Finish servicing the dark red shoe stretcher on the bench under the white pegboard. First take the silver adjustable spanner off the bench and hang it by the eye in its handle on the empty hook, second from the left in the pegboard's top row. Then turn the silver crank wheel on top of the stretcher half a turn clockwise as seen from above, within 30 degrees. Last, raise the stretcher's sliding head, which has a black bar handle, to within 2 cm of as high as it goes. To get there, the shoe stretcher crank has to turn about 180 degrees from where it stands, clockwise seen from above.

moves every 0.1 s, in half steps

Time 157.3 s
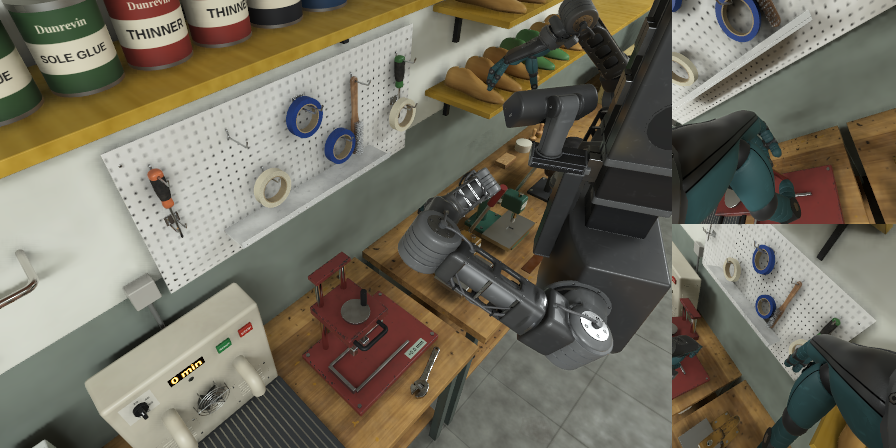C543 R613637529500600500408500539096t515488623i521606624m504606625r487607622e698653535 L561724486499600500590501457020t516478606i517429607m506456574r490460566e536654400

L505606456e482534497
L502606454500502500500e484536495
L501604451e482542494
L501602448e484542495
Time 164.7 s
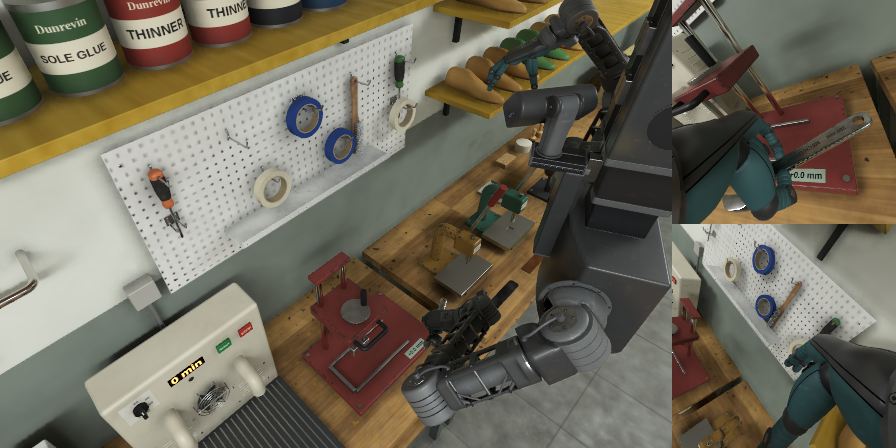C543 R613637529500600500408500539096t515488623i521606624m504606625r487607622e698653535 L563799446497599511596506474005t518466605i520438607m506455563r490457556e538735359

L506392552512478501500e500500550
L500390547512478501500e499496549
L495390544512478501500e497494550
L491400536509480502500e498490546
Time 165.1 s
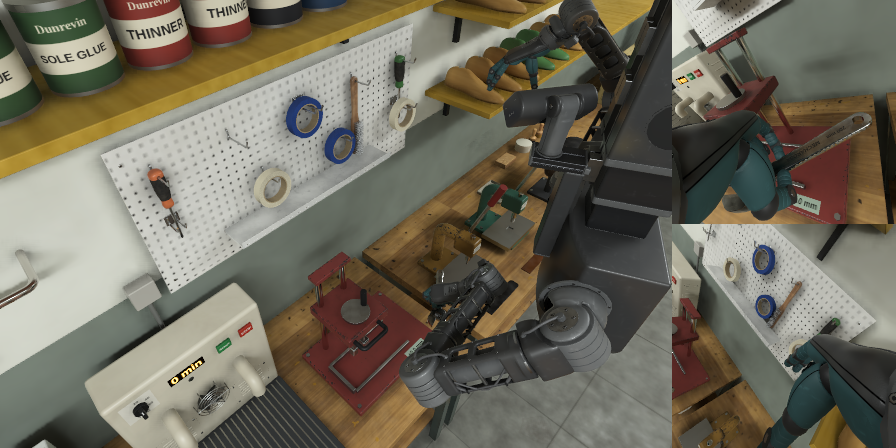C543 R613638529500600500408500539096t515488623i521606624m504606625r487607622e698653535 L563777455494598518599508490005t518466605i520438607m506455563r490457556e537734369

L488418526506484502500e498492536
L487434520506486502500e495484531
L487440520507488500500e467438545
L479424522509486502500e442378561
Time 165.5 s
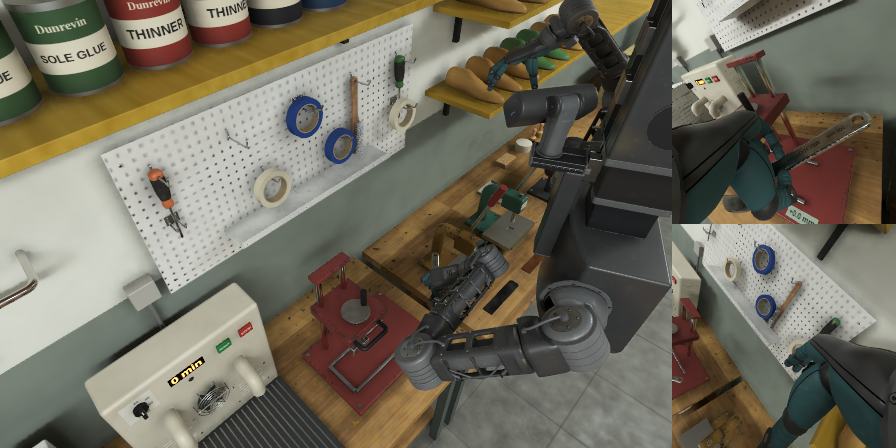C543 R613638529500600500408500539096t515488623i521606624m504606625r487607622e698653535 L561765459492597522600509498005t518466605i520438607m506455563r490457556e535729377

L469404522509482502500e439342565
L460392520509478502500e457350548
L457390518509478502500e472370527
L450392513509478502500e481384508
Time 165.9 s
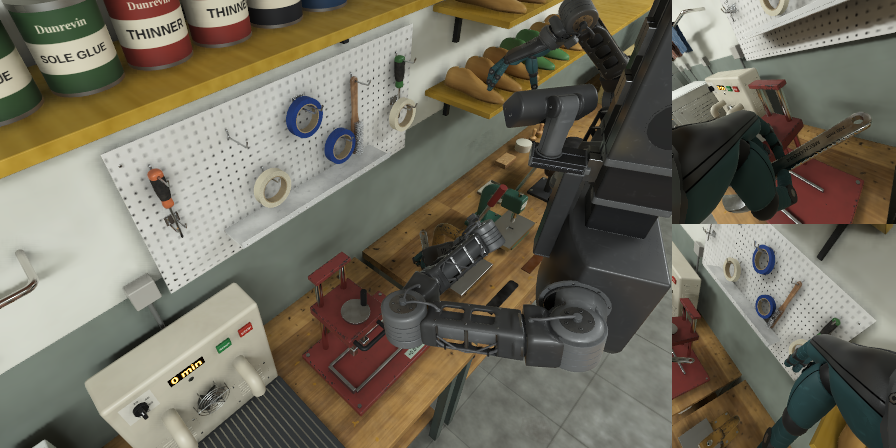C543 R613637529500600500408500539096t515488623i521606624m504606625r487607622e698653535 L552742464486595527598510515005t518466605i520438607m506455563r490457556e525700386

L447394511512478501500e485376496
L440396507512478501500e494370485
L436398502509480502500e499370472
L432400497509480502500e507376463
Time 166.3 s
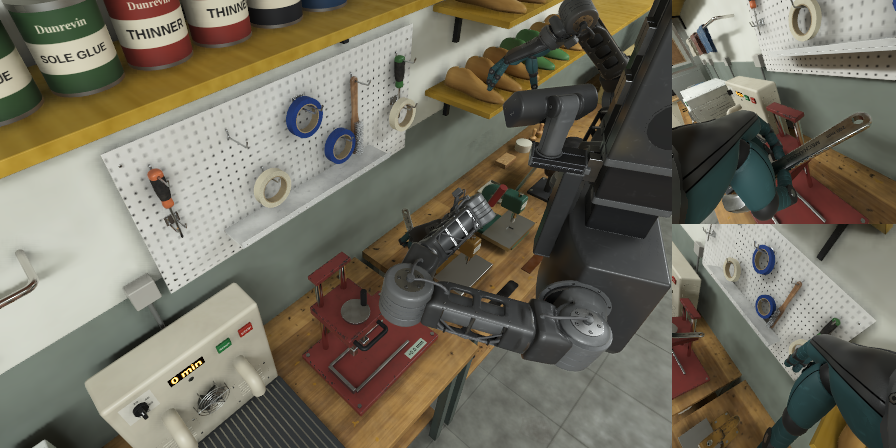C543 R613637529500600500408500539096t515488623i521606624m504606625r487607622e698653535 L540722465481593532595509529005t518466605i520438607m506455563r490457556e524675384

L431404496509480502500e517376458
L428406493509480502500e521394456
L424406491509482502500e516430455
L422408487509482502500e508460456
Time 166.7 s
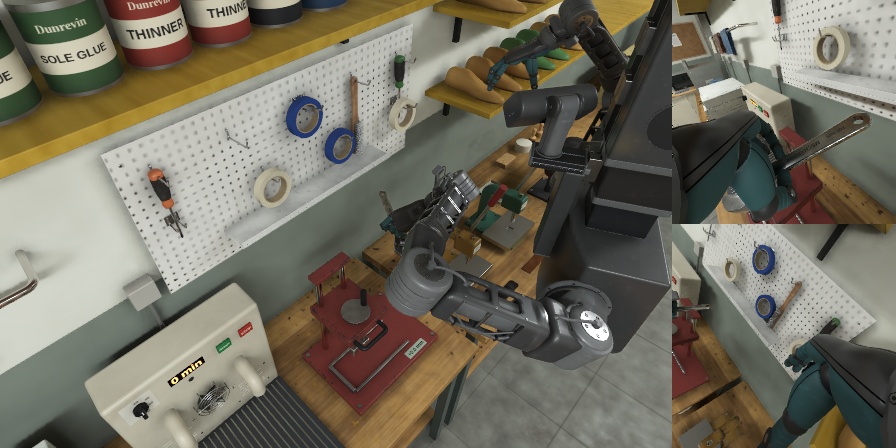C543 R613638529500600500408500539096t515488623i521606624m504606625r487607622e698653535 L526703463476591535590507542005t518466605i520438607m506455563r490457556e527655375

L421412486509482502500e504476461
L419414485509482502500e506478465
L416416482509484502500e507482468
L416418480508484503500e506482472
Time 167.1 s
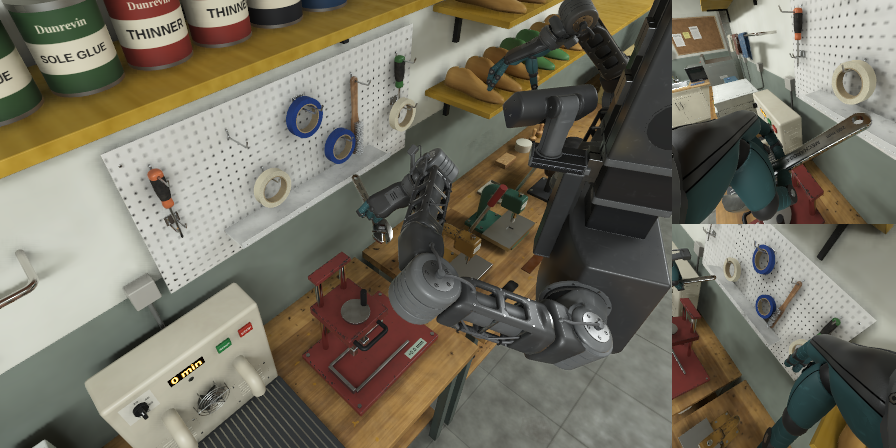C543 R613638529500600500408500539096t515488623i521606624m504606625r487607622e698653535 L509685460471588537585505553005t518466605i520438607m506455563r490457556e528650368

L414420478508484503500e507482478
L415422477508484503500
L414424476507484500500
L412424474507484500500
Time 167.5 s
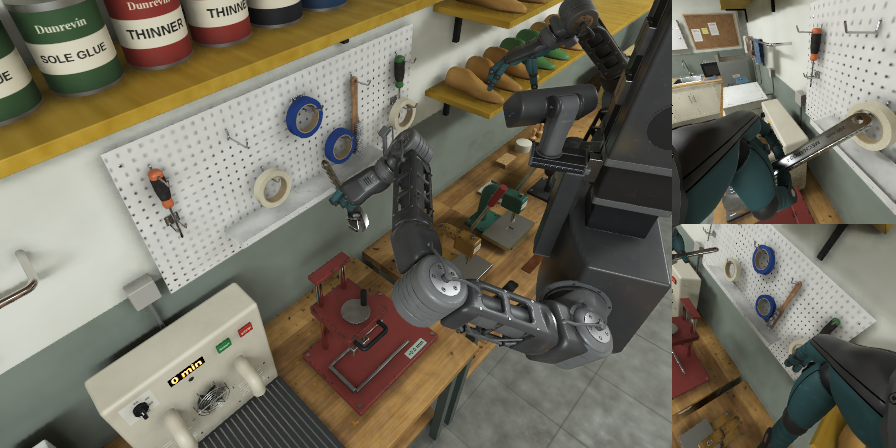C543 R613638529500600500408500539096t515488623i521606624m504606625r487607622e698653535 L492670455467586538578502562005t518466605i520438607m506455563r490457556e529647364

L409428472508486503500t504482491
L409428472508486503500e508484499
L410430470508486503500e510482507
L410430473506486502500e510484517
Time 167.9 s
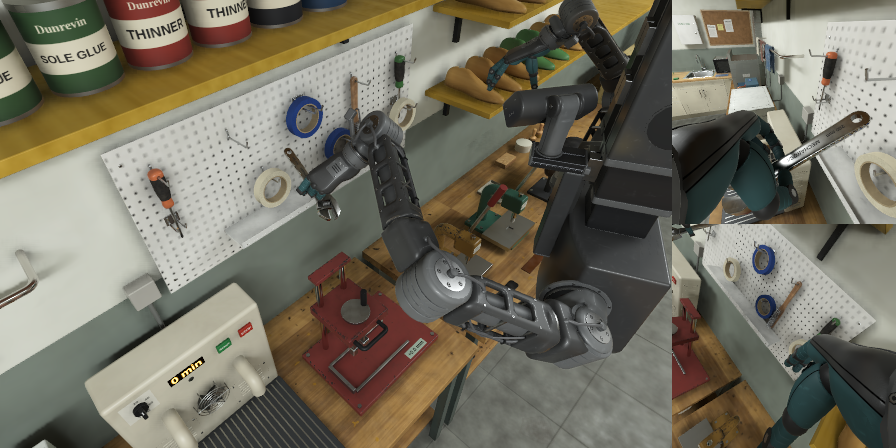C543 R613638529500600500408500539096t515488623i521606624m504606625r487607622e698653535 L473655449462584539572500570005t519467605i520438607m506455563r490457556e531644364

L409438475506486502500e508490526
L418448486506488502500e508494536
L430466497504492501500e508496543
L445488517502496501500e507502550
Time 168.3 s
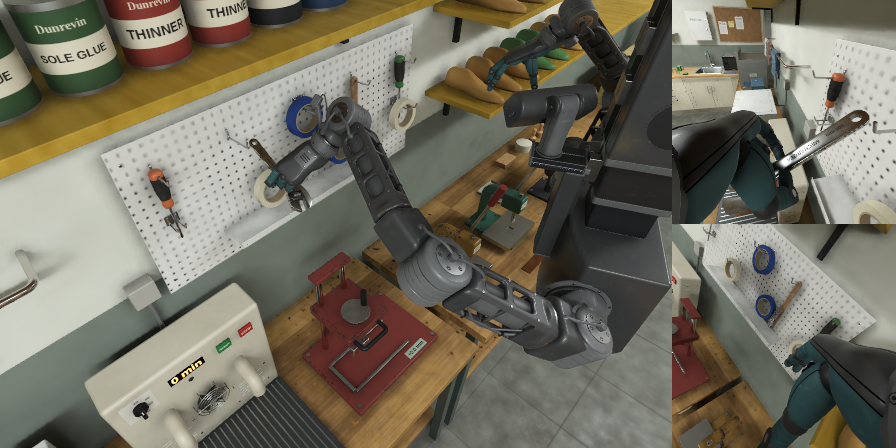C543 R613637529500600500408500539096t515488623i521606624m504606625r487607622e698653535 L457646447459583539567497575005t519467605i520438606m506455563r490457556e532643371

L457502528
L475508526
hold
hold
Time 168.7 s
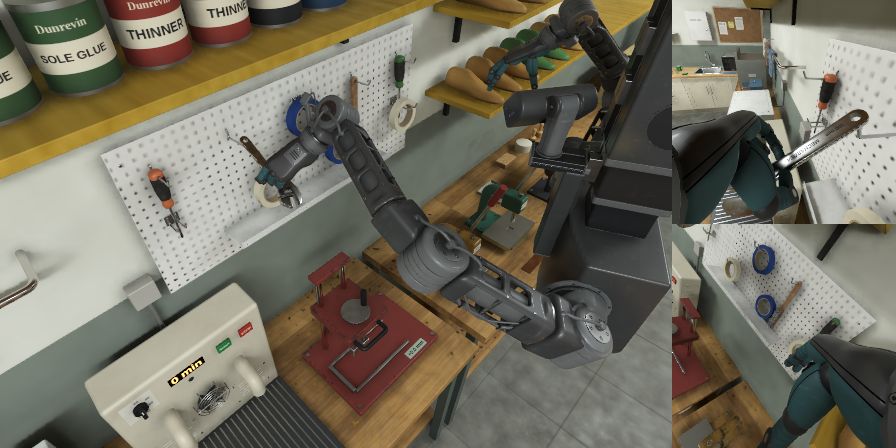C543 R613637529500600500408500539096t515488623i521606624m504606625r487607622e698653535 L453647450459582539566498575005t519467605i520438606m506455563r490457556e533644379

L501498498502500501500
L500498500
hold
L500500503
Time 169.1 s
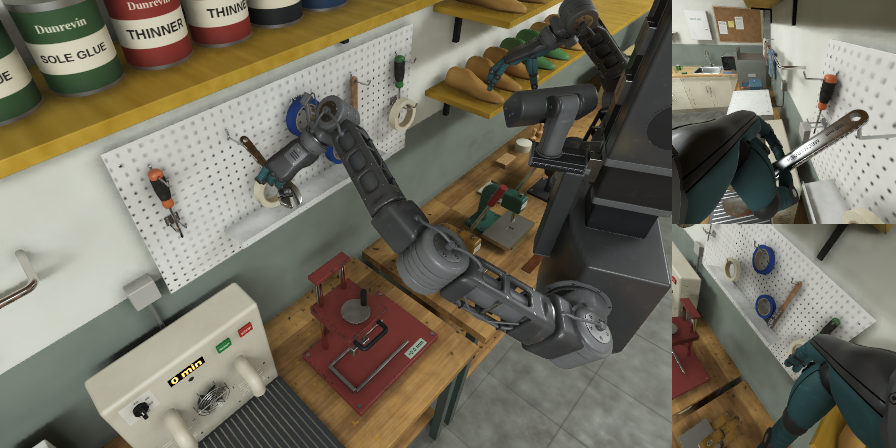C543 R613637529500600500408500539096t515488623i521606624m504606625r487607622e698653535 L453647450458582539566498575005t519467605i520438606m506455563r490457556e533644379

L504504508
L504508511
L501512508
L499512504
